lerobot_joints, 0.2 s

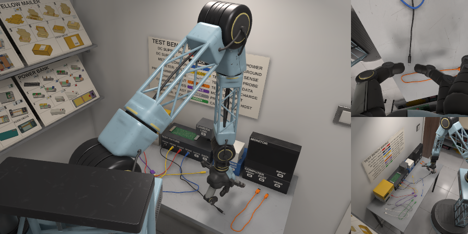R joints 39 49 0 128 39 0 -38, 439 -313 76, 4 -4 -100, 75 -65 6, 22, tips 0 -23 157, 30 125 157, 0 21 160, -30 125 157. Torso joints 677. Base. Camera -403 -237 975, 85 12 -52, 15 -99 2
{"j1.pos": 38.9, "j2.pos": 49.2, "j3.pos": -0.4, "j4.pos": 127.6, "j5.pos": 39.3, "j6.pos": 0.0, "j7.pos": -37.5, "grip.pos": 14, "thumb_x.pos": 0.0, "thumb_y.pos": -23.5, "thumb_z.pos": 157.5, "index_x.pos": 30.3, "index_y.pos": 124.8, "index_z.pos": 156.6, "middle_x.pos": 0.0, "middle_y.pos": 21.4, "middle_z.pos": 159.7, "ring_x.pos": -30.3, "ring_y.pos": 125.0, "ring_z.pos": 156.7, "t1.pos": 677.4, "forward.pos": 0.0, "left.pos": 0.0, "turn_left.pos": 0.0}

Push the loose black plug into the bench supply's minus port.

{"j1.pos": 39.1, "j2.pos": 50.6, "j3.pos": -0.1, "j4.pos": 126.4, "j5.pos": 39.3, "j6.pos": -0.5, "j7.pos": -37.3, "grip.pos": 14, "thumb_x.pos": 0.0, "thumb_y.pos": -24.3, "thumb_z.pos": 157.7, "index_x.pos": 30.3, "index_y.pos": 124.7, "index_z.pos": 156.7, "middle_x.pos": 0.0, "middle_y.pos": 21.3, "middle_z.pos": 159.8, "ring_x.pos": -30.3, "ring_y.pos": 124.8, "ring_z.pos": 157.0, "t1.pos": 677.5, "forward.pos": 0.0, "left.pos": 0.0, "turn_left.pos": 0.0}
